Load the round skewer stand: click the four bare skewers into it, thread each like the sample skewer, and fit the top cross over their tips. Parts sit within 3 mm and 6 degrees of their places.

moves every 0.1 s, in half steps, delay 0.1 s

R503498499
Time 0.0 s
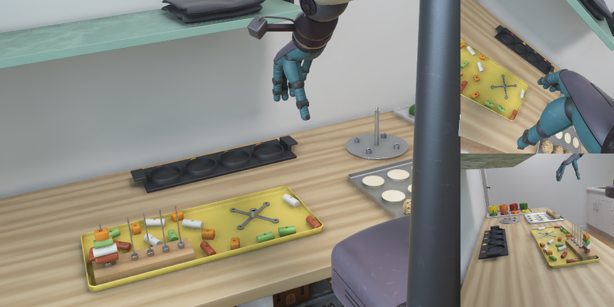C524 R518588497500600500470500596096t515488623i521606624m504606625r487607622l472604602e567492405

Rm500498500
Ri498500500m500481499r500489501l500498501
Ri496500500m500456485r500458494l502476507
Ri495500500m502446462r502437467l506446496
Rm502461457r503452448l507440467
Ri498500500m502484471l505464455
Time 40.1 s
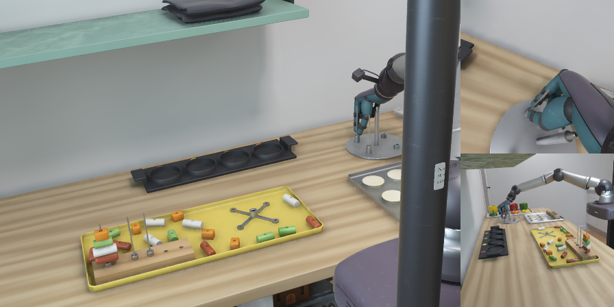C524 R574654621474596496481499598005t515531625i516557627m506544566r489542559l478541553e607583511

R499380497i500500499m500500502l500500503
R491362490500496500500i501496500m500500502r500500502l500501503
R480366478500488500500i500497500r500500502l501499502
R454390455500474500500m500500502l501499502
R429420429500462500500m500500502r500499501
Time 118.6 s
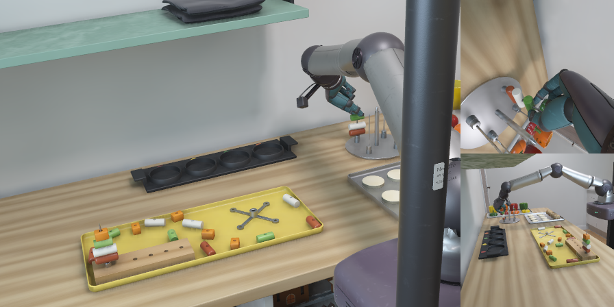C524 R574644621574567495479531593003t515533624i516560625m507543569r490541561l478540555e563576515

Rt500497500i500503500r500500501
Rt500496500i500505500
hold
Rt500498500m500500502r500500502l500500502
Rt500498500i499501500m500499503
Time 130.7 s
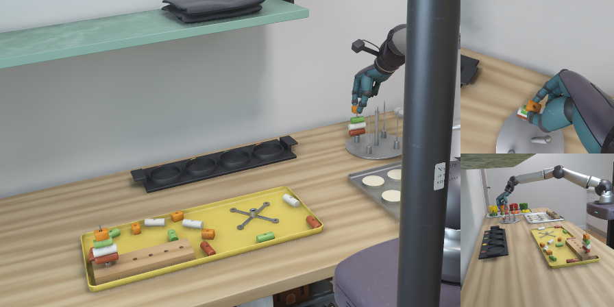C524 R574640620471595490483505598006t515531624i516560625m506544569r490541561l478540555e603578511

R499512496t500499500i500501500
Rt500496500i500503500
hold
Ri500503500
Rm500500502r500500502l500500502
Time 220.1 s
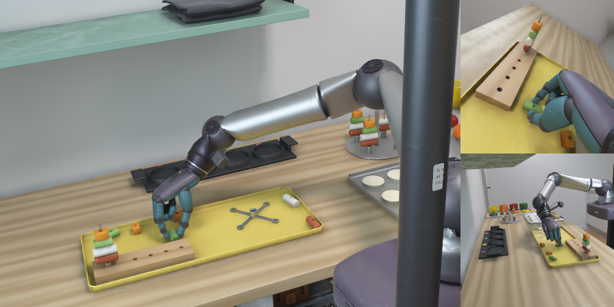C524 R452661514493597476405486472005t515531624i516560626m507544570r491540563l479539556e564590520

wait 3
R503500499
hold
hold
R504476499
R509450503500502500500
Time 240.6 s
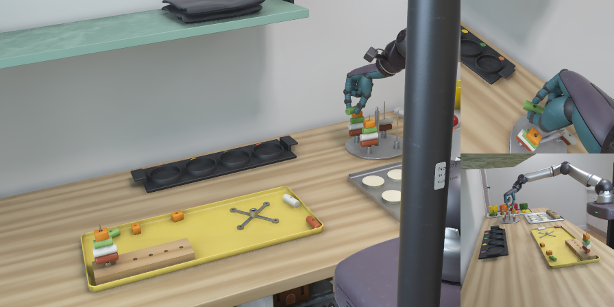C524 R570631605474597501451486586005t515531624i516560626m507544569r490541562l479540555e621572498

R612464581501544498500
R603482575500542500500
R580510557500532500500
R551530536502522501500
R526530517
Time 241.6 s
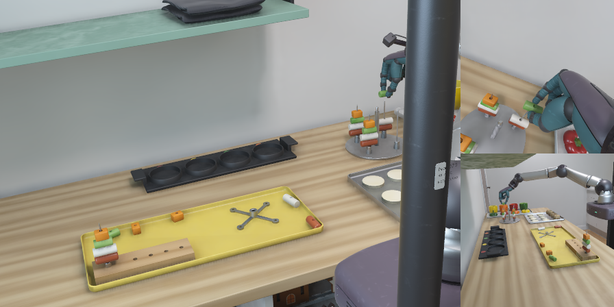C524 R594630623476597509482486597005t515531624i516560626m507544569r490541562l479540555e616577504

hold
R496500499499502497500
R494506498497504497500
R494512498
R496520499
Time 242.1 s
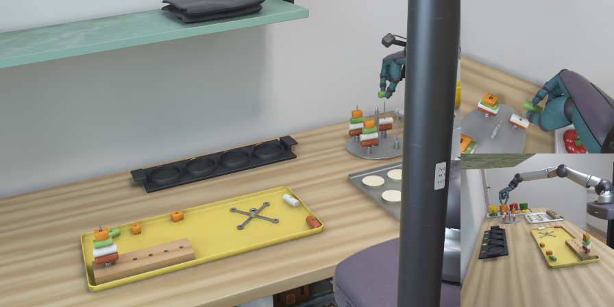C524 R594631623477597509483487598005t516532625i516560626m507544569r490542561l479540555e615577504

R499528497
R499540497
R499554497
R499566497
R499562497
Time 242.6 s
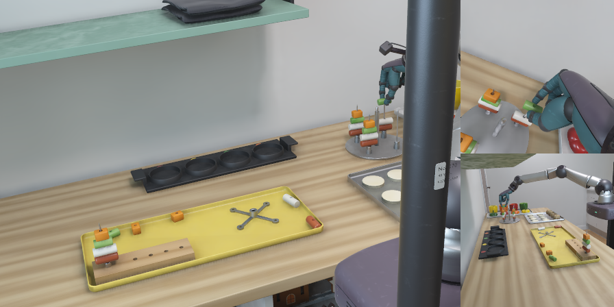C524 R594637623478597508484488598005t516532625i516560626m507544569r490542561l479540555e615578505

R499548497t499504499i500496499
R499528497t500501500i500499500
R499514497t500499500i500501500
Rt501497500i500503500
Rt501495500i500505500
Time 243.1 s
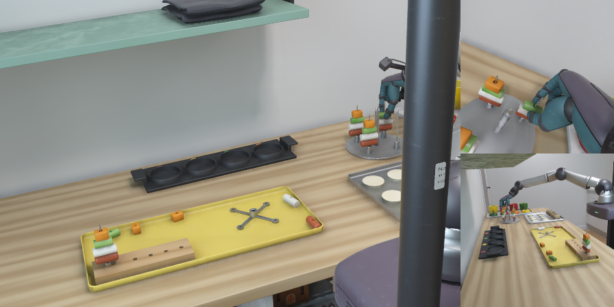C524 R594646623478597508484488598007t515531625i516561626m507544569r490542561l479540555e616582506

Rt500495500i499506500m500500502r500500502l500500502
Rt499499500i499503500r500498503
Ri500501499m500500502r500498503
Rm500500502r500499503l500500502
Rm500500502
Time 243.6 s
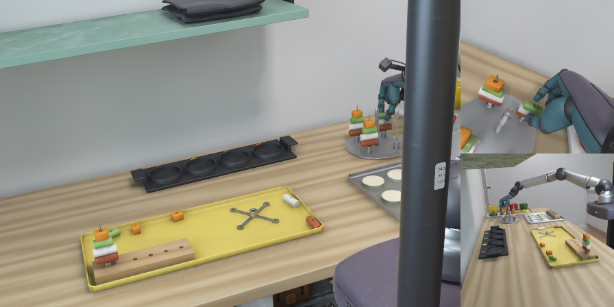C524 R594646623478597508484488598013t515527625i515566626m507544571r491540564l479540557e616582506

Rm500500502
Rm500500502l500499501
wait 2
R499470497
R499440497t500497500i500503500
R496402494500502500500
R485384488500504500500
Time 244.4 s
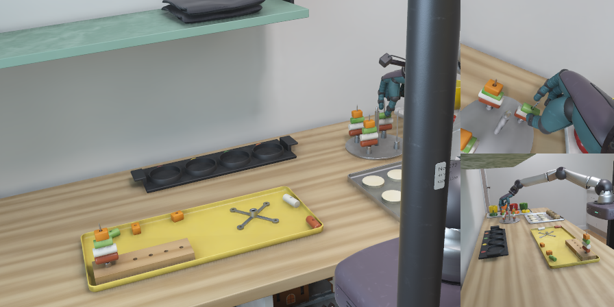C524 R594641623478597508484488598015t515526625i516568625m507544574r491540566l478539559e616581505

R455394470497510501500e481420470
R425418449497518501500e473396457
R397448431496524501500e454380448
R380474419496530501500e428372446
R374492412496532501500e402378447
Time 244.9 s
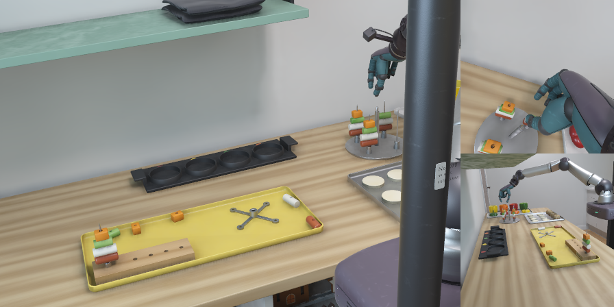C524 R582625616479597509493490599017t515524625i516570625m507544574r491540566l478539559e612564499

R370502409497532501500
R372506410497534501500
R372508410497534501500
R374508410497534503500
R374510410497534503500
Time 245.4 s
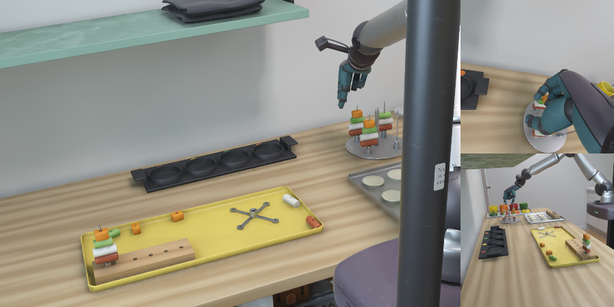C524 R557626600480597511515492599017t515524625i516570625m507544574r491540566l478539559e589543489

R374510410499534504500
R375512409499534504500e368472442
R375512409499534504500
R375514409499532504500
R374516410499532504500
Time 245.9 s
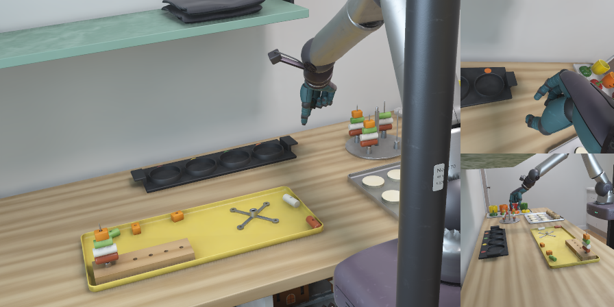C524 R532629583481597514536494593017t515524625i516570625m507544574r491540566l478539559e561534479

R372518410499532504500
R375520409501532504500
R375520409501532504500
R375522409501532504500
R375522409501532504500e429522478
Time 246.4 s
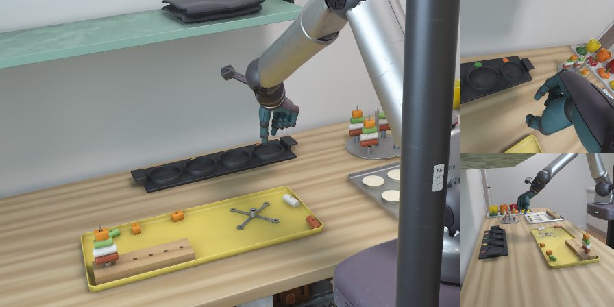C524 R508632566482597518555495583017t515524625i516570625m507544574r491540566l478539559e543535470

R377524409500532506500
R377526407500532506500
R377526407500532506500
R375528407501532504500
R377530407501532504500
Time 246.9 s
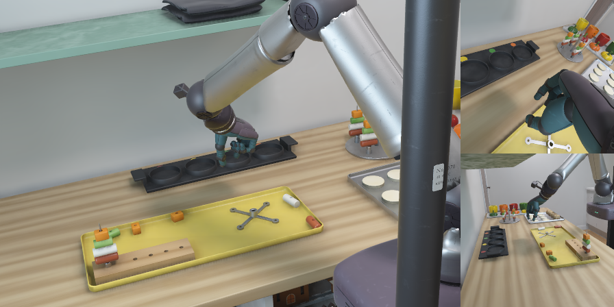C524 R483637549482596522572497569017t515524625i516570625m507544574r491540566l478539559e529540466

R379536408501530504500
R384546412500530506500
R392558419500528506500
R418564436501520504500
R447564457501514503500
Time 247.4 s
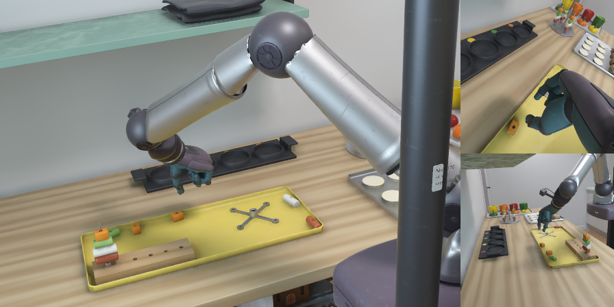C524 R460646533484595526584500554017t515524625i516570625m507544574r491540566l478539559e513552462

R474548476
hold
hold
hold
hold
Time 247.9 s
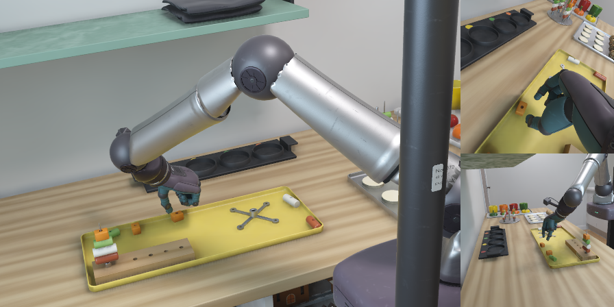C524 R455653529485595527587500550017t515524625i516570625m507544574r491540566l478539559e506559462

hold
hold
hold
R504498499
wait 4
R495506515e496516518
R488516528
R488530530
R492536523
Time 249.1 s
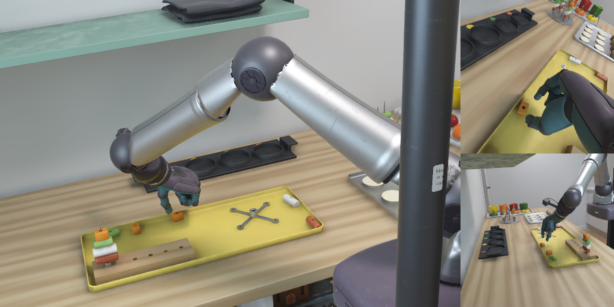C524 R454654531485595527587500550017t515524625i516570625m507544574r491540566l478539559e505561463

R496538511
R501532504
R502522501
hold
hold
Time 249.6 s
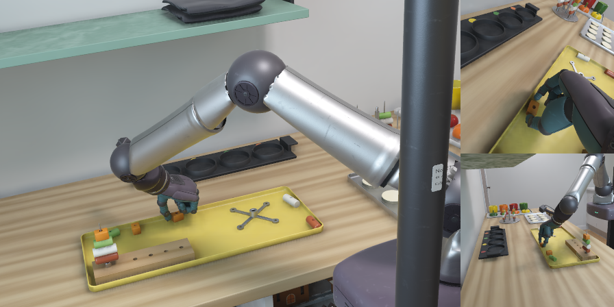C524 R453661534485595527587500550017t515524625i516570625m507544574r491540566l478539559e503566466

Rt500506500i500496500
hold
Ri500496500
Rt500502499i500499500
Rt500505499i500496499m500500498r499501499l501500499
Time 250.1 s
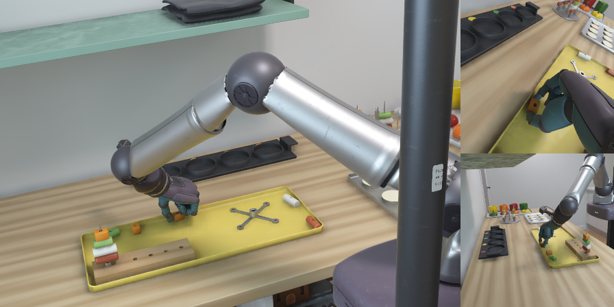C524 R453662534485595527587500550012t515528625i516567626m507544574r491540566l478539559e503567466

Rm500500497r500500497l501500497
Rt500505499i500495499m500500497r500500497
Rm500500497r500500497
Rl500501498
Rm500500498r500501498
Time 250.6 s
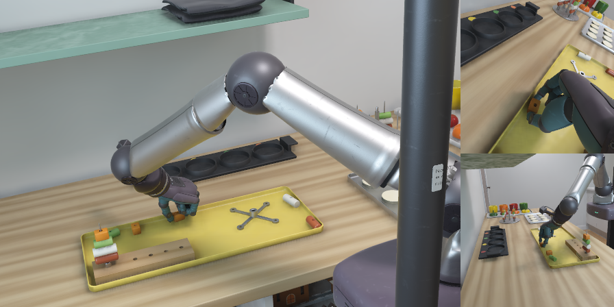C524 R453662534485595527587500550011t515529625i515567625m507544570r490540562l479539556e503567466

hold
R503494499
R504474501
R509448503
R534428518500502500500
R562422536500504500500
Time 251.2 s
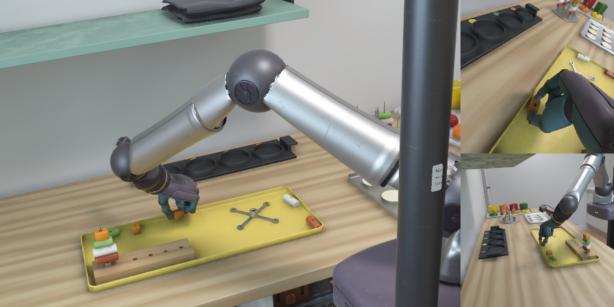C524 R453659534485595527587500550011t515529625i515567625m507544568r490541561l479540555e504565465

R593432555500506500500
R615446567500508500500
R627462573502508501500e562444523
R633470575502508501500
R637476576502508501500
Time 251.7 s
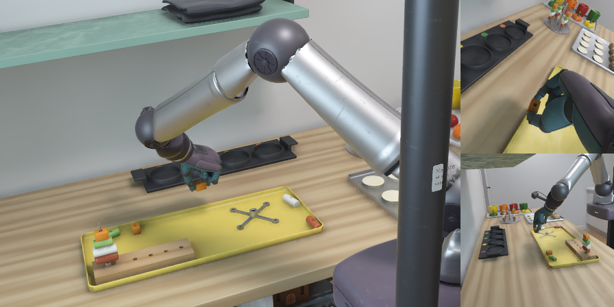C524 R469647544485595528588500547011t515529625i515567625m507544568r490541561l479540555e513554467

R637478576502508501500
R636480578502508501500
R636480578502508501500
R636482578502508501500
R636482578502508501500e554484533
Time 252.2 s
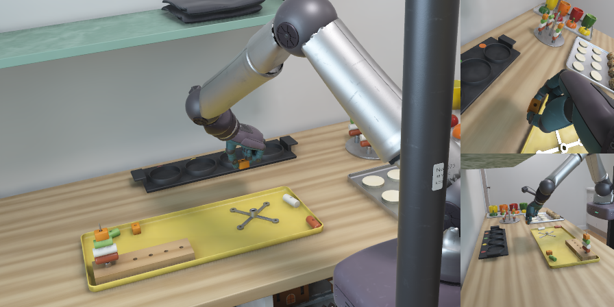C524 R495643559486595529591500542011t515529625i515567625m507544568r490541561l479540555e524546472

R636482578502508501500
R636482578502508501500
R636482578502510501500
R636482578502510501500
R635480580502508501500
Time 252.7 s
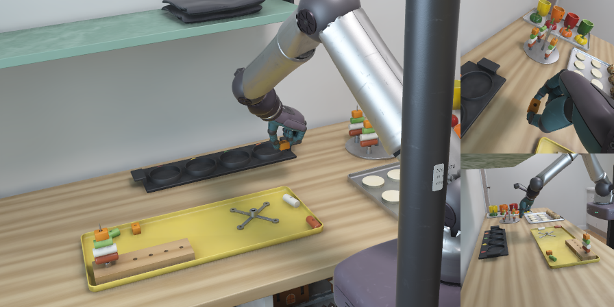C524 R521640574488594531593500537011t515529625i515567625m507544568r490541561l479540555e534544478

R635480580502508501500
R635478580502508501500
R635476582500510500500e557514551
R633474581500510500500
R632472583500510500500
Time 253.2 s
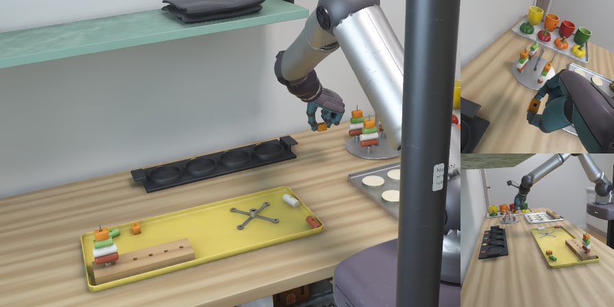C524 R547637590489594532595500532011t515529625i515567625m507544568r490541561l479540555e543545487

R630468583500510500500
R628464584500510500500
R625460585498510499500
R625460587498510499500
R622466588496510499500
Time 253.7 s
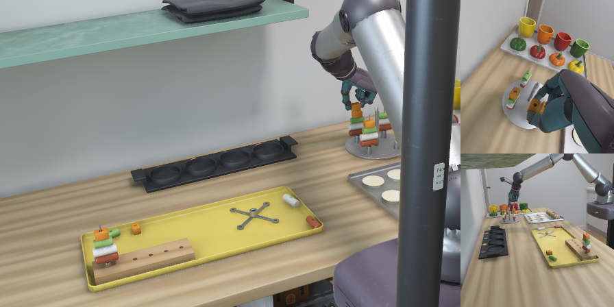C524 R571631606491594532597500525011t515529625i515567625m507544568r490541561l479540555e555551498

R615476584496510499500
R590502565498508499500t499504499i501495499
R562522542
R533526522
R516518510501502498500
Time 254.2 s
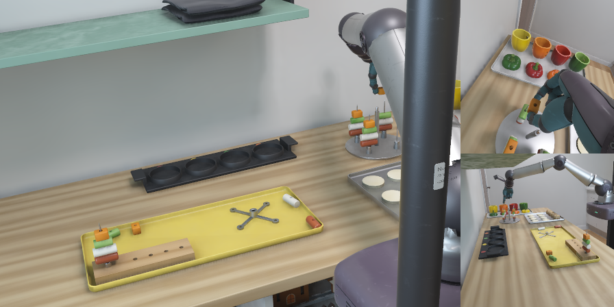C524 R592628621494595530598501519011t514529625i515567625m507544568r490541561l479540555e565565510

hold
hold
hold
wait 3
R499498497
R497498497
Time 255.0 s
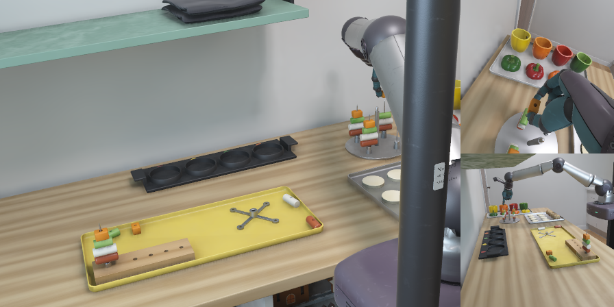C524 R594631623495595530598500518011t514529624i515567625m507544568r490541561l479540555e566567511

Rt501504499
hold
hold
hold
R498502499502504501500
R498508499504506501500
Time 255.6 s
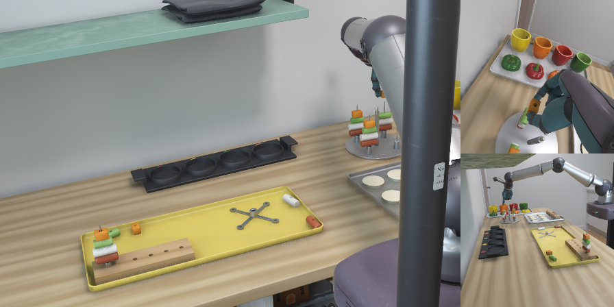C524 R593630622495595530598500518011t514529624i515567625m507544568r490541561l479540555e566567511

R498516499
R498526499
R499538497
R501548498
R501550498e501520509
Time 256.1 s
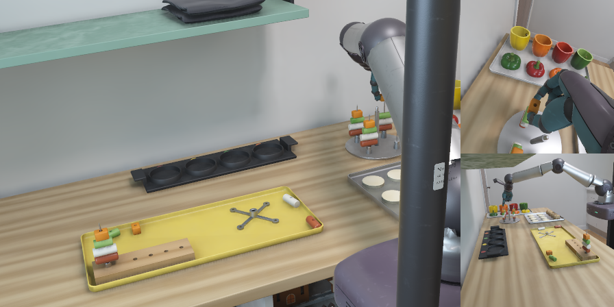C524 R593634623495595532599500516011t514529624i515567625m507544568r490541561l479540555e565569512

R501544498t501503499i500497499e503518510
R501530498t500501500i500499500e502514507
Rt500499500i500501500e501510504
Rt500497500i500503500
Rt500496500i500503500
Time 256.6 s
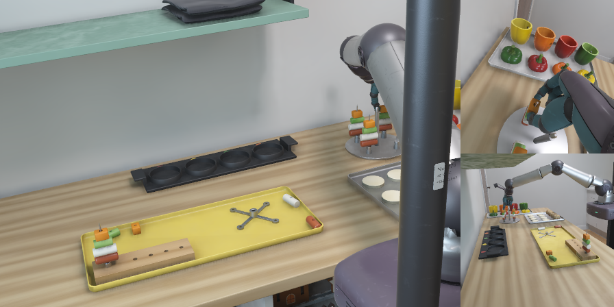C524 R593642623495595532599500516012t514528625i515568626m507544568r490541561l479540555e565571513

Rt500497500
Rt500497500i500501500m500500503r500500502l500500502
Ri500499500m500500504
Ri500499500m499500504
Rt501500500r500500502l500500502
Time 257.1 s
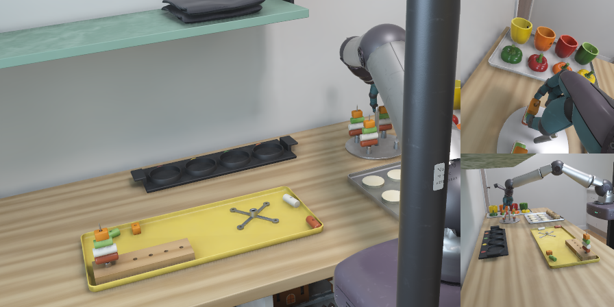C524 R593642623495595532599500516018t514524624i515570626m507544571r490541562l479540556e565572513

Rm500500502
Rr500500502
Rm500500501r500500502l500499501
hold
Rr500499501
R501494498l501500501
R499470497
R499442496
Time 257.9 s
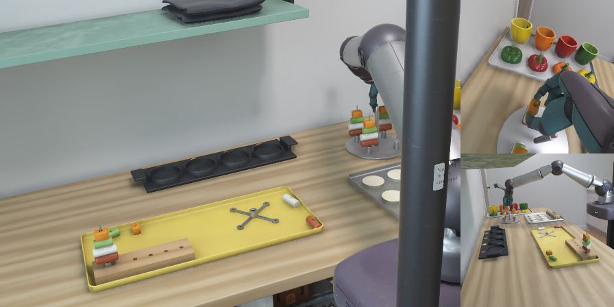C524 R593642623495595532599500516018t515524624i515570626m506543574r491540566l479539560e565572513

R497418490500494500500
R493410483500484500500
R488422475501470503500
R482444466501458503500t500505500i500495500
R478466461501450504500t500505499i500495499m500500499r500500499l500500499
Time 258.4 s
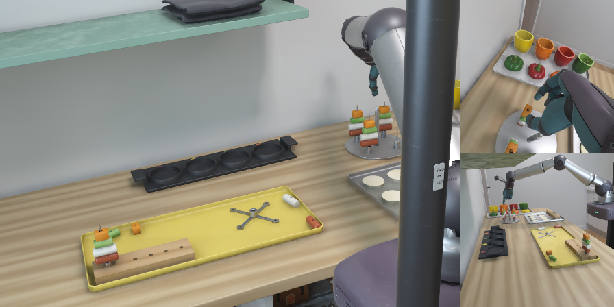C524 R591628621492595531597500525017t515524624i515570626m506543574r491540566l479539560e566563509

R476482458499448504500t500504500i500496500m500500501r499500500l500500499
R475492456499446504500t500503499i500497499m500500499r499500499
R475496456499446504500t500500501i499500500m500500501r500500501l500500501
R475498456499446504500t500502499i500497499m500500499r500501500l500500499e558452454
R473500455499446504500t500498500i500502500m500500501l500500501e565460457
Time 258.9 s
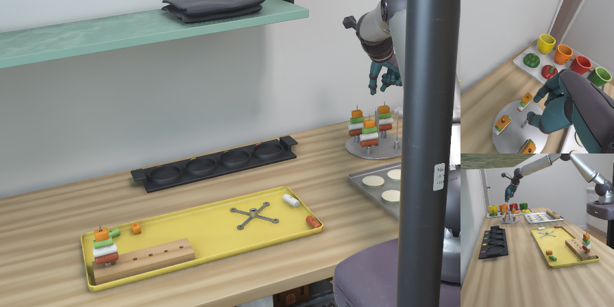C524 R586625613479594525582503557010t515529624i515564625m506543574r490540566l479539559e572549498

R474502453499444504500t500499500i500501500
R474504453499444504500l500500501
R472504452499444504500
R471504454499446504500
R469504454499446504500
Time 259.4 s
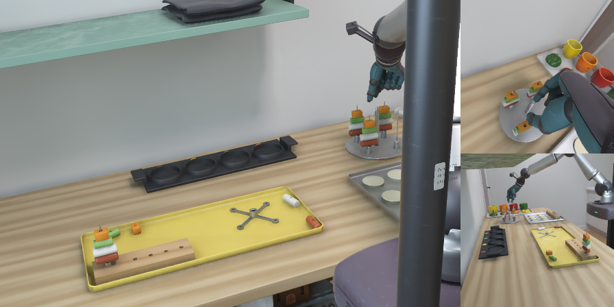C524 R581626604470594515556505582011t515528624i515565625m506543574r490541566l478539560e585543491

R469504454499446504500
R470506452497446503500
R470506452497444503500
R468506451497444503500
R468504451497444503500
